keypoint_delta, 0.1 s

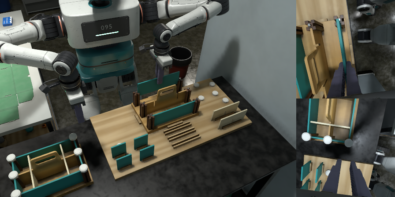R -242 769 635, 0 100 0, -43 0 90, 22. L 72 829 916, 0 100 0, -43 0 90, 5. Base. Camera 986, 2 72 69, 100 -2 0

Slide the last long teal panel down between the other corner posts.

R500500500 L500526500502500495498500505 B500500500
